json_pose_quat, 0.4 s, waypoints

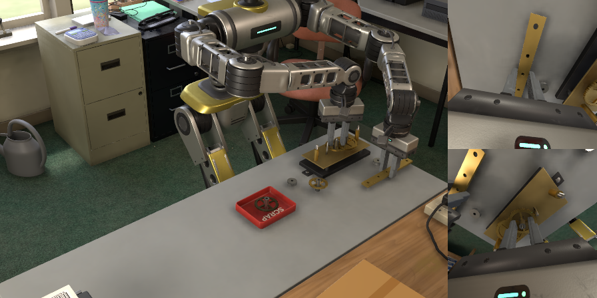R 421 -1 847, 0 0 -100, -54 -84 0, 24. L 560 57 798, 0 0 -100, -100 0 0, 22. Base. Camera 1232 -1039 1634, -66 52 -54, 62 79 0
{"right": {"position": [0.421, -0.001, 0.847], "rotation": [0.001, 0.960, -0.280, 0.000], "gripper": 0.024}, "left": {"position": [0.560, 0.057, 0.798], "rotation": [0.001, -0.708, 0.706, 0.000], "gripper": 0.022}, "base": [0.000, 0.000, 0.000]}

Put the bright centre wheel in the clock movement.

{"right": {"position": [0.421, -0.001, 0.867], "rotation": [0.001, 0.960, -0.280, 0.001], "gripper": 0.023}, "left": {"position": [0.559, 0.057, 0.798], "gripper": 0.000}}
